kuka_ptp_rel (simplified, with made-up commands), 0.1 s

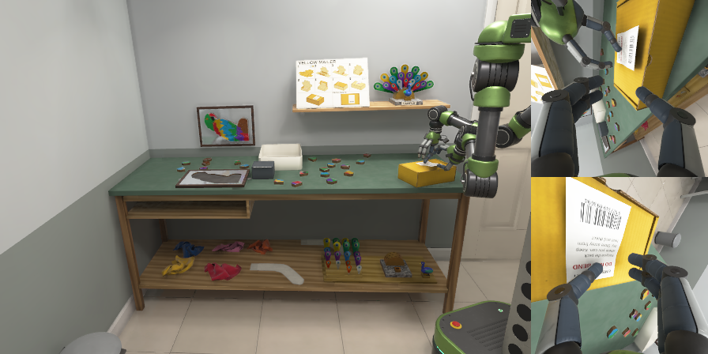R joints -15 32 74 -3 -104 -95, 612 1 117, -17 58 -80, -29 74 60, 36, tips 0 -33 148, 12 20 147, -12 20 147. L joints -39 -12 126 -14 -94 31, 477 32 150, 90 -6 -43, -42 4 -90, 46, tips 0 32 146, 12 -31 147, -12 -31 147. Torso joints 636. Base. Camera -898 1359 703, 90 -29 -33, -32 -95 -4

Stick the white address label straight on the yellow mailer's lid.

R: PTP_REL {A1 -0.19, A2 -1.22, A3 2.40, A4 -0.04, A5 -1.15, A6 0.12}
R: GRIP(54.6)
R: SET_thumb({thumb_x 0.0, thumb_y 2.0, thumb_z 0.0})
L: PTP_REL {A1 1.01, A2 -1.25, A3 1.62, A4 0.34, A5 -0.10, A6 -0.98}
